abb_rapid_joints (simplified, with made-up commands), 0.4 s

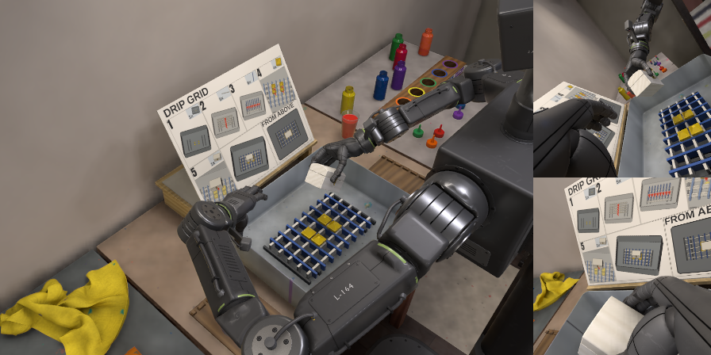R joints 57 47 -87 123 30 -30 118, 423 25 202, -19 86 -47, 97 8 -23, 49, tips 13 9 105, 17 70 106, 2 70 106, -10 69 102, -23 69 92. L joints 13 73 -20 108 123 -58 -64, 426 265 225, 5 -34 -94, -30 89 -34, 81, tips 12 21 98, 18 -99 98, 3 -99 99, -10 -100 96, -24 -97 79. Torso joints 803. Base. Camera -100 756 1060, 50 -51 -70, -71 -70 0
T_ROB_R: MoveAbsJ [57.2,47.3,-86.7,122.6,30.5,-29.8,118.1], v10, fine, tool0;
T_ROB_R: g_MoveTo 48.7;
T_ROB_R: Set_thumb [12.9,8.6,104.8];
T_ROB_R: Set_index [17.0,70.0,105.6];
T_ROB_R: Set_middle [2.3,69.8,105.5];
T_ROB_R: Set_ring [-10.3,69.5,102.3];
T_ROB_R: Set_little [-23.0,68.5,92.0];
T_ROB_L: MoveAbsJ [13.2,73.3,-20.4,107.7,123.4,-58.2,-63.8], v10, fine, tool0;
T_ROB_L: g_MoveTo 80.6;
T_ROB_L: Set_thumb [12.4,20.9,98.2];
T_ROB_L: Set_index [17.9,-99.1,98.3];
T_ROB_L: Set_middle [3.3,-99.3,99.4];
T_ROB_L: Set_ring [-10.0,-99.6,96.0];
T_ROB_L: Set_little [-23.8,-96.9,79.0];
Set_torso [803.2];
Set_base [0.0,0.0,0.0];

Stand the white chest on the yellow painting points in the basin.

T_ROB_R: MoveAbsJ [64.6,37.9,-92.8,123.9,31.3,-51.4,114.1], v100, fine, tool0;
T_ROB_R: g_MoveTo 34.2;
T_ROB_R: Set_thumb [13.6,22.7,102.9];
T_ROB_R: Set_index [17.7,61.2,104.5];
T_ROB_R: Set_middle [2.5,64.9,104.7];
T_ROB_R: Set_ring [-10.2,68.8,102.2];
T_ROB_R: Set_little [-23.0,68.6,92.0];
T_ROB_L: MoveAbsJ [17.4,78.3,-24.4,106.8,111.0,-65.6,-61.7], v150, fine, tool0;
T_ROB_L: Set_thumb [12.3,21.0,98.2];
T_ROB_L: Set_index [17.9,-99.2,98.2];
T_ROB_L: Set_middle [3.4,-98.9,99.4];
T_ROB_L: Set_ring [-10.0,-99.5,96.2];
T_ROB_L: Set_little [-23.8,-96.5,78.6];
Set_base [0.1,0.0,0.0];
